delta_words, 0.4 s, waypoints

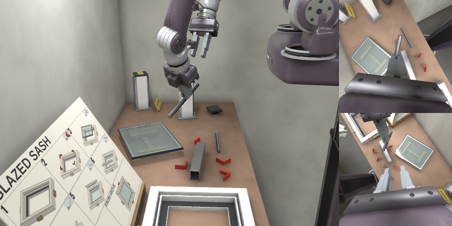R 94 246 1135, -25 85 -46, -89 -1 46, 28. L 45 341 983, 19 85 49, 75 19 -63, 3. Base. Camera 579, -1 38 92, 100 3 0

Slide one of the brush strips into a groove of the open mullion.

R right 16 up 39 away 1 tipnear 9 ccw 11 tipleft 8 L right 26 up 47 away 43 tipaway 7 ccw 14 tipright 7 close 3 B500500500
